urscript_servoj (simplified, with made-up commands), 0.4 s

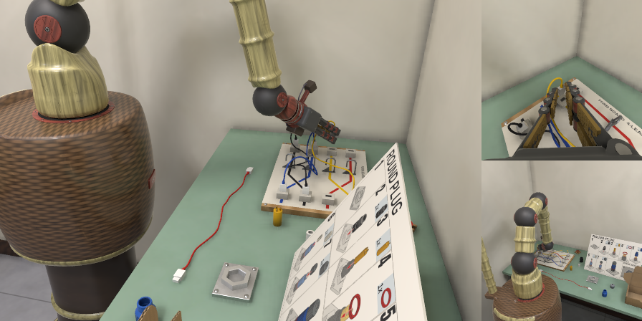R joints -4 25 49 92 137 47 9, 673 189 84, 64 55 -54, 67 -75 3, 17. Torso joints 254. Camera 468 -887 531, -4 89 -45, 100 4 0
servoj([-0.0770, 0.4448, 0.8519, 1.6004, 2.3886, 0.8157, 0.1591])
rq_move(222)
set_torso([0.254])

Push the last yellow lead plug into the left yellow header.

servoj([-0.0656, 0.4862, 0.8663, 1.5713, 2.3887, 0.8414, 0.1451])
rq_move(255)
